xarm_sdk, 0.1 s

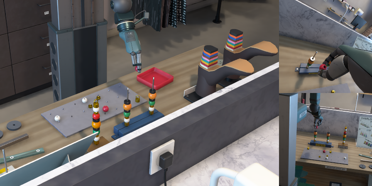R 563 -49 204, 7 18 -98, 92 -39 0, 9, tips 16 31 124, 16 65 125, 6 45 62. Base. Camera 1838 -828 1048, -72 44 -54, 50 86 4
arm.set_servo_cartesian([563.0, -49.1, 203.7, -179.8, -11.3, 66.9])
arm.set_gripper_position(76)
arm.move_thumb(15.7, 31.1, 124.2)
arm.move_index(16.0, 64.6, 125.2)
arm.move_middle(6.4, 44.8, 62.4)
base.move(0.0, 0.0, 0.0)

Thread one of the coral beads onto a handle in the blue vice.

arm.set_servo_cartesian([606.9, -32.8, 217.2, -179.8, -11.5, 69.1])
arm.set_gripper_position(0)
arm.move_thumb(16.6, 42.4, 120.7)
arm.move_index(17.0, 53.6, 121.9)
arm.move_middle(6.5, 44.9, 62.2)
base.move(-0.1, 0.0, 0.0)
